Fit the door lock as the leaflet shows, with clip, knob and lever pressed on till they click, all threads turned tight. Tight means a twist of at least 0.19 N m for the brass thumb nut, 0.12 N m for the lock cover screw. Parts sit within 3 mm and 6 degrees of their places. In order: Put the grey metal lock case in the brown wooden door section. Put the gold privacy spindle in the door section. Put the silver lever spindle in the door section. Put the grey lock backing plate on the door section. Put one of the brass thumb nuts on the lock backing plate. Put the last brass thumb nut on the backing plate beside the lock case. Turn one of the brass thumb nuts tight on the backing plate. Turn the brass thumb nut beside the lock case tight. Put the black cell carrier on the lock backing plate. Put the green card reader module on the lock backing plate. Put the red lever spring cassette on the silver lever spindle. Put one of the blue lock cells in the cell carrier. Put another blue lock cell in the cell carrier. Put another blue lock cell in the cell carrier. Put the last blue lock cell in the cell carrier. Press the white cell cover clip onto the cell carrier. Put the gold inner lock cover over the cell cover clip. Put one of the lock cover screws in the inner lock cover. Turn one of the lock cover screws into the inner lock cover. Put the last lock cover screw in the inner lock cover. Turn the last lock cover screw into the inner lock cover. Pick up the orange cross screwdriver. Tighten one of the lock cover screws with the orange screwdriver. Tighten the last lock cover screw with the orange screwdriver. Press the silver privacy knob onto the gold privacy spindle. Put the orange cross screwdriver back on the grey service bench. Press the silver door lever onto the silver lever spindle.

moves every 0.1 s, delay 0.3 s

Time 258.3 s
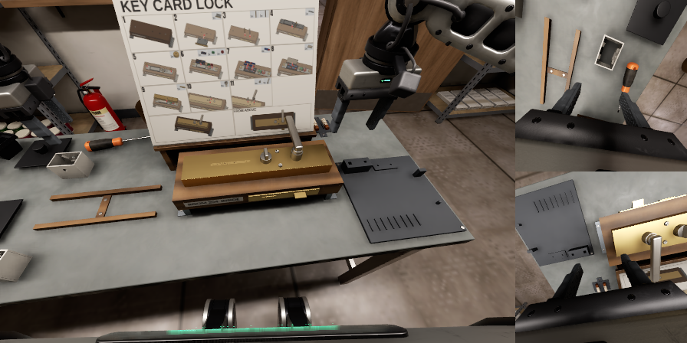C553 R552572332499600500401499488070e607532289 L383583342500600500478500597070e379530270 E499553

hold
hold
hold
hold
hold
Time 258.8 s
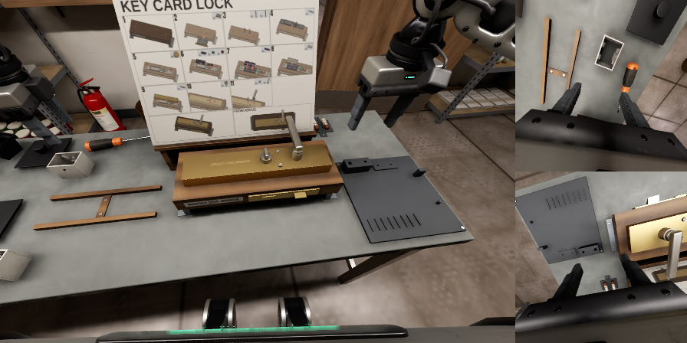C553 R559571333500600500401500488070e610531285 L383583342500600500477500597070e379530270 E499553

hold
hold
hold
hold
hold
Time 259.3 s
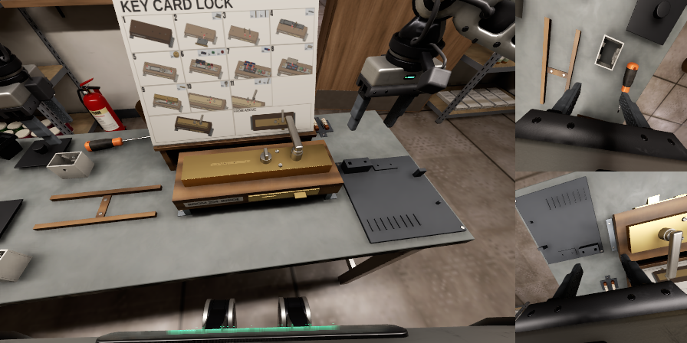C553 R559571333500600500401500488070e610531285 L383583342500600500477500597070e379530270 E499553

done
